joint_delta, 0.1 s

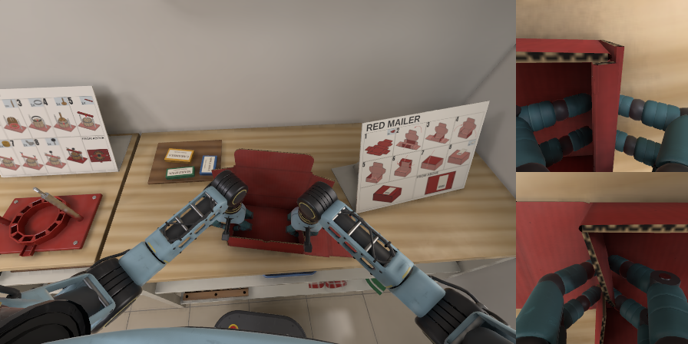R joints 17 21 -48 99 23 -90 -42, 407 -97 24, 11 1 -99, 0 100 1, 0, tips 18 -1 128, 19 12 130, -19 7 128, -19 -8 128. L joints 14 14 -39 92 17 -97 -52, 403 121 9, 0 8 -100, 0 100 8, 8, tips 19 10 107, 19 -15 107, -19 -15 108, -19 8 106. Torso joints 799. Base. Head 6 54. Camera 124 7 690, 59 6 -81, 10 -99 0

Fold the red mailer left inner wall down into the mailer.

R499498497496496505502500t500514493i500480491m500490495r500511495 L504500495493495498497503t500500501i500498501m500498501r500502501 B500500500
